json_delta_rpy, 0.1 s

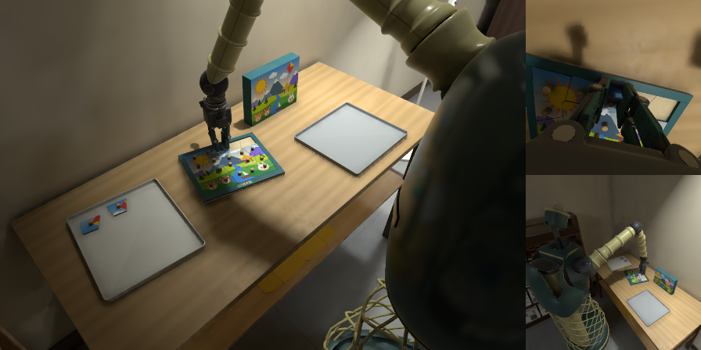R 718 -475 37, -1 0 -100, -76 -65 0, 23. Base. Camera 307 462 859, 19 -69 -69, -96 -27 0

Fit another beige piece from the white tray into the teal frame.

{"arm": {"position": {"x": 0.5, "y": 0.8, "z": 1.6}}}
